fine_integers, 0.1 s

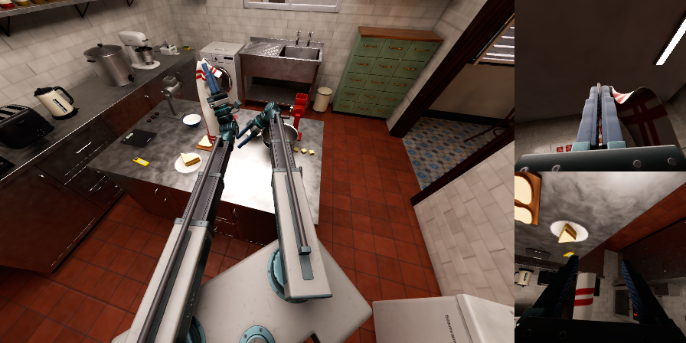R 687 -300 273, 23 70 -68, -95 32 0, 63. L 719 -218 641, 49 4 87, 48 -85 -23, 3. Camera 29 -39 891, 54 -31 -78, -49 -87 0
68659,-29995,27290,-13990,19504,6196,6299,71933,-21768,64099,-6780,1336,-25025,283

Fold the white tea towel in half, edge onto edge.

69036,-29590,27584,-14154,19202,6354,6299,71886,-21700,64158,-6765,1309,-25015,33
